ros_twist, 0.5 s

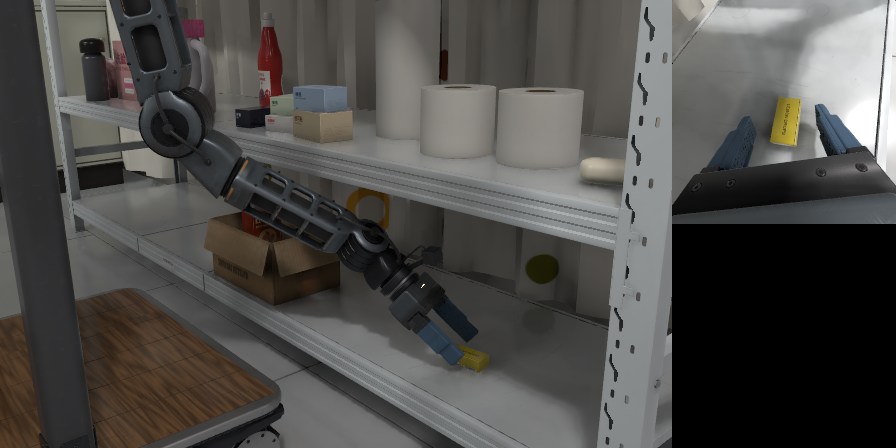R 671 -340 143, 34 -68 -65, -90 -43 -1, 76. Camera -89 -991 631, 59 76 -28, 78 -62 -2

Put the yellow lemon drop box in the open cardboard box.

twist: {linear: {x: 0.008, y: -0.025, z: -0.016}, angular: {x: 0.05, y: 0.03, z: 0.03}}
gripper: {position: 0.028}
